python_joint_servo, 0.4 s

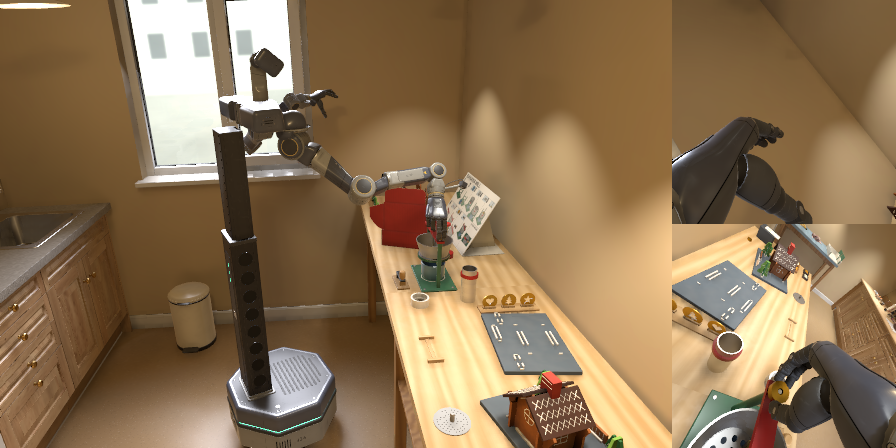R joints 39 60 -45 43 2 -104 106, 520 -528 228, 0 0 -100, -52 -85 0, 23, tips 15 27 124, 24 65 126, 6 64 125, -10 43 56, -22 42 51. L joints 83 68 -54 118 32 -59 37, 521 419 600, 73 22 -64, -62 -19 -76, 96, tips 15 12 123, 21 -106 124, 4 -106 125, -13 -107 122, -28 -104 102. Torso joints 811. Base. Camera -513 -1873 942, 38 85 -37, 90 -43 -4
right.servo_j([0.689, 1.040, -0.786, 0.752, 0.042, -1.821, 1.842])
right.gripper.move(0.023)
right.move_thumb(0.015, 0.027, 0.124)
right.move_index(0.024, 0.065, 0.126)
right.move_middle(0.006, 0.064, 0.125)
right.move_ring(-0.010, 0.043, 0.056)
right.move_little(-0.022, 0.042, 0.051)
left.servo_j([1.448, 1.194, -0.946, 2.067, 0.555, -1.030, 0.651])
left.gripper.move(0.096)
left.move_thumb(0.015, 0.012, 0.123)
left.move_index(0.021, -0.106, 0.124)
left.move_middle(0.004, -0.106, 0.125)
left.move_ring(-0.013, -0.107, 0.122)
left.move_little(-0.028, -0.104, 0.102)
torso.move(0.811)
base.move(0.000, 0.000, 0.000)

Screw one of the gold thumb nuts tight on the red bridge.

right.servo_j([1.004, 0.878, -0.989, 1.208, 0.099, -1.539, 1.255])
right.gripper.move(0.034)
right.move_thumb(0.015, 0.021, 0.124)
right.move_index(0.024, 0.072, 0.126)
right.move_middle(0.006, 0.071, 0.125)
right.move_ring(-0.011, 0.042, 0.057)
right.move_little(-0.021, 0.041, 0.053)
left.servo_j([1.446, 1.195, -0.947, 2.064, 0.554, -1.030, 0.651])
